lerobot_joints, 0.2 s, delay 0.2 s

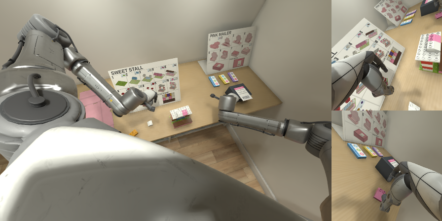R joints 56 40 -96 95 12 -78 122, 669 -181 54, 18 -8 -98, 88 -43 20, 27, tips 15 21 122, 17 81 124, 7 47 80, -11 43 71. L joints 64 70 -124 140 -7 -71 123, 419 250 122, -1 0 -100, -100 -2 1, 30, tips 13 -19 134, 16 -83 136, 7 -47 80, -11 -44 71. Torso joints 822. Base. Head 24 61. Camera 115 28 723, 44 20 -88, 41 -91 0
{"right_j1.pos": 56.3, "right_j2.pos": 39.6, "right_j3.pos": -95.9, "right_j4.pos": 95.1, "right_j5.pos": 12.0, "right_j6.pos": -78.4, "right_j7.pos": 122.5, "right_grip.pos": 26, "right_thumb_x.pos": 14.8, "right_thumb_y.pos": 20.9, "right_thumb_z.pos": 122.1, "right_index_x.pos": 16.5, "right_index_y.pos": 80.6, "right_index_z.pos": 123.5, "right_middle_x.pos": 7.0, "right_middle_y.pos": 46.8, "right_middle_z.pos": 80.2, "right_ring_x.pos": -10.6, "right_ring_y.pos": 43.5, "right_ring_z.pos": 71.4, "left_j1.pos": 63.8, "left_j2.pos": 70.2, "left_j3.pos": -124.4, "left_j4.pos": 139.9, "left_j5.pos": -7.5, "left_j6.pos": -70.6, "left_j7.pos": 122.8, "left_grip.pos": 29, "left_thumb_x.pos": 13.3, "left_thumb_y.pos": -18.5, "left_thumb_z.pos": 134.0, "left_index_x.pos": 16.3, "left_index_y.pos": -82.5, "left_index_z.pos": 135.6, "left_middle_x.pos": 6.8, "left_middle_y.pos": -46.7, "left_middle_z.pos": 79.8, "left_ring_x.pos": -10.8, "left_ring_y.pos": -43.7, "left_ring_z.pos": 71.0, "t1.pos": 822.3, "forward.pos": 0.0, "left.pos": 0.0, "turn_left.pos": 0.0, "pan.pos": 23.9, "tilt.pos": 61.1}

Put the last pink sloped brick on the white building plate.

{"right_j1.pos": 55.7, "right_j2.pos": 37.6, "right_j3.pos": -97.9, "right_j4.pos": 91.1, "right_j5.pos": 11.4, "right_j6.pos": -76.4, "right_j7.pos": 123.7, "right_grip.pos": 26, "right_thumb_x.pos": 14.8, "right_thumb_y.pos": 20.0, "right_thumb_z.pos": 121.9, "right_index_x.pos": 16.4, "right_index_y.pos": 80.9, "right_index_z.pos": 123.8, "right_middle_x.pos": 7.0, "right_middle_y.pos": 46.8, "right_middle_z.pos": 80.3, "right_ring_x.pos": -10.6, "right_ring_y.pos": 43.5, "right_ring_z.pos": 71.5, "left_j1.pos": 63.9, "left_j2.pos": 70.3, "left_j3.pos": -124.4, "left_j4.pos": 140.0, "left_j5.pos": -7.4, "left_j6.pos": -70.6, "left_j7.pos": 122.8, "left_grip.pos": 29, "left_thumb_x.pos": 13.1, "left_thumb_y.pos": -18.9, "left_thumb_z.pos": 133.6, "left_index_x.pos": 16.1, "left_index_y.pos": -82.4, "left_index_z.pos": 134.8, "left_middle_x.pos": 6.8, "left_middle_y.pos": -46.9, "left_middle_z.pos": 79.4, "left_ring_x.pos": -10.7, "left_ring_y.pos": -43.7, "left_ring_z.pos": 71.1, "t1.pos": 821.4, "forward.pos": -0.1, "left.pos": 0.1, "turn_left.pos": 0.0, "pan.pos": 23.9, "tilt.pos": 61.1}
